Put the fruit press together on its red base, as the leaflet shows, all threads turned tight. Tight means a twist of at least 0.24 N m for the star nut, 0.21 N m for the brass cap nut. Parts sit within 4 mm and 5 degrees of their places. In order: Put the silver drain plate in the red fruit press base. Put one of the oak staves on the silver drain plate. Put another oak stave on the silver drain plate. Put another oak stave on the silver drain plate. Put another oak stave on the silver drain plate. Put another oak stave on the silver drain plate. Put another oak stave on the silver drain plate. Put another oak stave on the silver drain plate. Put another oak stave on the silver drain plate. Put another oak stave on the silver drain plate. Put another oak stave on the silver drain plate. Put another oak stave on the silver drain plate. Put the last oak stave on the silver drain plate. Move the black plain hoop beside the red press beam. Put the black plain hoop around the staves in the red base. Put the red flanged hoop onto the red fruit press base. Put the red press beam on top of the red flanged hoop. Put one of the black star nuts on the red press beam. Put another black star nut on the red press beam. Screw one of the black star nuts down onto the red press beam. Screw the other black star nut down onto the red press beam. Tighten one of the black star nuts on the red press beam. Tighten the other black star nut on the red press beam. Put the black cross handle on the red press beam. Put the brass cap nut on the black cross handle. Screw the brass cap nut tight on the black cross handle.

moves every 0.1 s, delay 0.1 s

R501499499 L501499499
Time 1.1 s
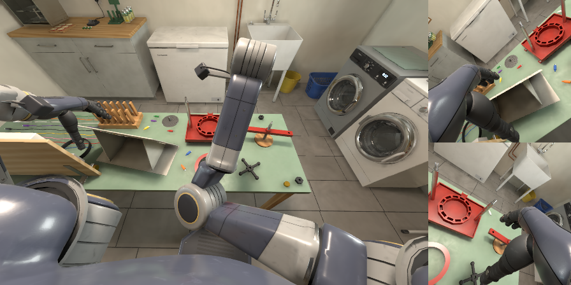C554 R519583347500600500515500599096t515488623i521606624m504606625r487607622l472604602e495585271 L413580320500600500485500401096t515512623i521394624m504394625r487393622l472396602e385591258

R501497499 L501497499
R501491498e500492500 L501491498e500492500
R501484498e500484499 L501483498e501484500
R501477498e500478500 L501477498e500478500
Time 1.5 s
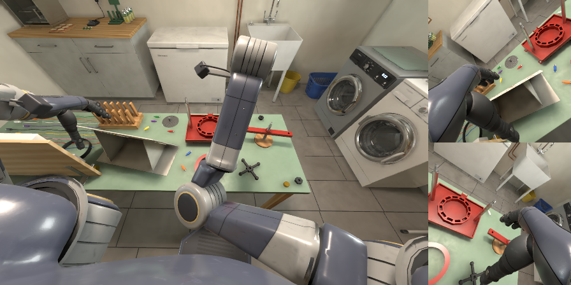C554 R519582347500600500515500599096t515488623i521606624m504606625r487607622l472604602e495585271 L413579320500600500485500401096t515512623i521394624m504394625r487393622l472396602e385592258

R501473498e500475502 L501473498e499476505
R501475499e500477502 L501475499e499478503
R501479499e500479501 L501478499e500480501
R501481499e500481499 L501480499e500480498
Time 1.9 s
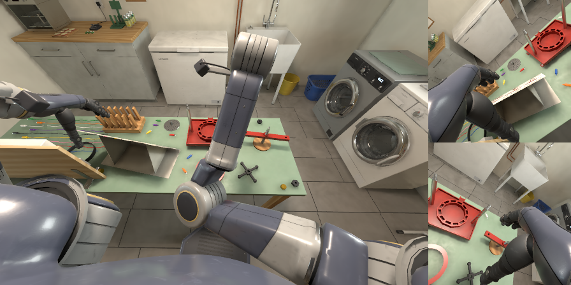C554 R519581347500600500515500599096t515488623i521606624m504606625r487607622l472604602e495584272 L413578320500600500485500401096t515512623i521394624m504394625r487393622l472396602e385591259

R501480499e500480500 L501480499e500480498
R501479498e500480500 L501479498e500480500
R501480498e500481499 L501480498e501481499
R501486499e500485498 L501486499e503486497
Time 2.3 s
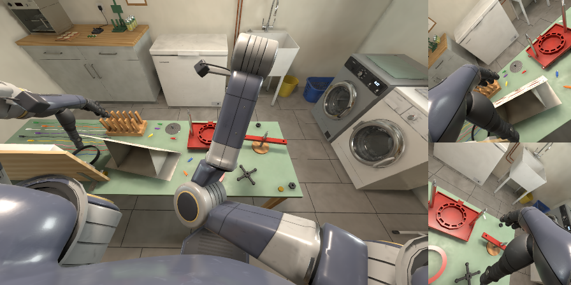C554 R519581347500600500515500599096t515488623i521606624m504606625r487607622l472604602e495585272 L413578320500600500485500401096t515512623i521394624m504394625r487393622l472396602e385591259

R501494499 L501494499
hold
hold
hold
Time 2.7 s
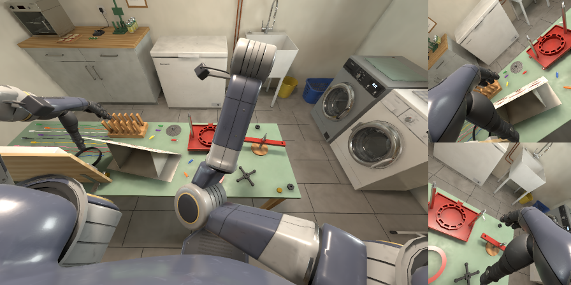C554 R519583347500600500515500599096t515488623i521606624m504606625r487607622l472604602e495585271 L413580320500600500485500401096t515512623i521394624m504394625r487393622l472396602e385592258

hold
hold
R502498498501500500500
R504496500502499499500
R506493502503499498500
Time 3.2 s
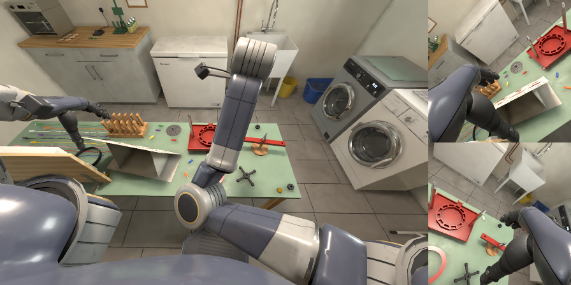C554 R519582347500600500515500599096t515488623i521606624m504606625r487607622l472604602e495585271 L413580320500600500485500401096t515512623i521394624m504394625r487393622l472396602e385591258

R509490503504499497500e506501508
R511486504506498496500e508505509
R513483505507497494500e509505510
R515480505508496492500e511505512
